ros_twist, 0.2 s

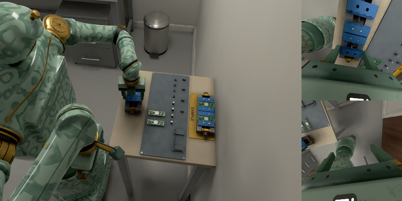R 348 -212 1155, 0 0 -100, 0 -100 0, 110. L 376 178 910, 0 1 -100, 100 8 0, 69. Base. Camera 525 -419 1804, -6 55 -83, 99 13 1

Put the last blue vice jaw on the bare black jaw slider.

right_twist: {linear: {x: 0.000, y: 0.000, z: 0.000}, angular: {x: 0.00, y: 0.00, z: 0.00}}
right_gripper: {position: 0.110}
left_twist: {linear: {x: -0.003, y: -0.019, z: -0.014}, angular: {x: 0.00, y: 0.00, z: -0.02}}
left_gripper: {position: 0.064}
cmd_vel: {linear: {x: 0.000, y: 0.000}, angular: {z: 0.00}}
